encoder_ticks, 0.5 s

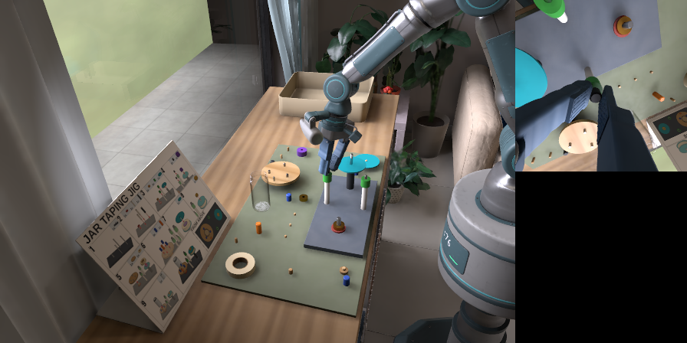R joints 24 20 117 15 37 25, 495 -164 152, 18 9 -98, 85 49 20, 14. Torso joints 228. Base. Camera 677 841 856, 1 -82 -57, -100 4 -8
2321,2271,3383,2222,2467,2327,14,228,0,0,2048

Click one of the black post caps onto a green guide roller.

2321,2281,3386,2226,2454,2322,8,228,0,0,2048
